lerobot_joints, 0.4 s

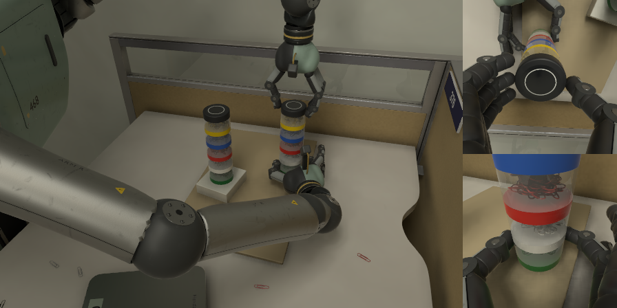R joints 64 17 -94 54 -14 51 138, 620 106 39, -7 98 -19, 99 9 6, 51, tips 0 -36 144, 23 78 145, 0 32 146, -23 77 145. L joints 118 13 -121 75 -74 32 129, 620 113 199, 0 0 -100, -94 35 0, 57, tips 0 38 145, 23 -36 147, 0 -36 147, -23 -36 147. Torso joints 635. Base. Camera 468 -632 609, 0 81 -59, 100 -4 -5
{"right_j1.pos": 64.2, "right_j2.pos": 17.4, "right_j3.pos": -93.7, "right_j4.pos": 54.3, "right_j5.pos": -13.5, "right_j6.pos": 51.1, "right_j7.pos": 138.0, "right_grip.pos": 40, "right_thumb_x.pos": 0.0, "right_thumb_y.pos": -36.1, "right_thumb_z.pos": 144.2, "right_index_x.pos": 23.0, "right_index_y.pos": 78.2, "right_index_z.pos": 144.6, "right_middle_x.pos": 0.0, "right_middle_y.pos": 32.2, "right_middle_z.pos": 146.5, "right_ring_x.pos": -23.0, "right_ring_y.pos": 77.4, "right_ring_z.pos": 145.1, "left_j1.pos": 118.1, "left_j2.pos": 13.3, "left_j3.pos": -120.6, "left_j4.pos": 75.1, "left_j5.pos": -74.0, "left_j6.pos": 32.2, "left_j7.pos": 128.7, "left_grip.pos": 45, "left_thumb_x.pos": 0.0, "left_thumb_y.pos": 38.5, "left_thumb_z.pos": 144.9, "left_index_x.pos": 23.0, "left_index_y.pos": -35.9, "left_index_z.pos": 146.8, "left_middle_x.pos": 0.0, "left_middle_y.pos": -36.1, "left_middle_z.pos": 146.6, "left_ring_x.pos": -23.0, "left_ring_y.pos": -36.0, "left_ring_z.pos": 147.1, "t1.pos": 635.2, "forward.pos": 0.0, "left.pos": 0.0, "turn_left.pos": 0.0}

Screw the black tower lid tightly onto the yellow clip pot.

{"right_j1.pos": 64.2, "right_j2.pos": 17.3, "right_j3.pos": -93.7, "right_j4.pos": 54.2, "right_j5.pos": -13.4, "right_j6.pos": 51.0, "right_j7.pos": 137.9, "right_grip.pos": 29, "right_thumb_x.pos": 0.0, "right_thumb_y.pos": -6.3, "right_thumb_z.pos": 134.8, "right_index_x.pos": 23.0, "right_index_y.pos": 77.9, "right_index_z.pos": 144.8, "right_middle_x.pos": 0.0, "right_middle_y.pos": -13.8, "right_middle_z.pos": 126.2, "right_ring_x.pos": -23.0, "right_ring_y.pos": 77.5, "right_ring_z.pos": 145.0, "left_j1.pos": 119.1, "left_j2.pos": 12.8, "left_j3.pos": -122.7, "left_j4.pos": 75.7, "left_j5.pos": -72.0, "left_j6.pos": 33.6, "left_j7.pos": 126.5, "left_grip.pos": 44, "left_thumb_x.pos": 0.0, "left_thumb_y.pos": 38.7, "left_thumb_z.pos": 144.9, "left_index_x.pos": 23.0, "left_index_y.pos": -28.3, "left_index_z.pos": 146.8, "left_middle_x.pos": 0.0, "left_middle_y.pos": -34.5, "left_middle_z.pos": 146.6, "left_ring_x.pos": -23.0, "left_ring_y.pos": -27.4, "left_ring_z.pos": 147.1, "t1.pos": 635.7, "forward.pos": -0.1, "left.pos": 0.1, "turn_left.pos": 0.0}
